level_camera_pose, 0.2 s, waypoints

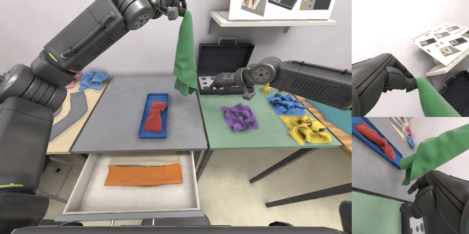R 183 346 450, 0 94 34, -87 -17 46, 17, tips 13 18 104, 13 60 105, 5 36 62, -9 34 55, -18 33 50. L 24 74 507, 47 62 62, -26 77 -58, 0, tips 14 -36 105, 14 -46 106, 5 -38 52, -9 -36 47, -18 -35 43. Base. Head 0 49. Camera 1268, 0 75 66, 100 0 0
R546586362500594534413483546017t500500500i500500500m500500500r500500500l500500500 L506519377547562562474577442000t500500500i500500500m500500500r500500500l500500500 B500500500 E500500

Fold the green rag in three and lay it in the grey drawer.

R546586362500594534413483546018t499499500m500500501 L506513372548560564476580445000t500481492i504521491
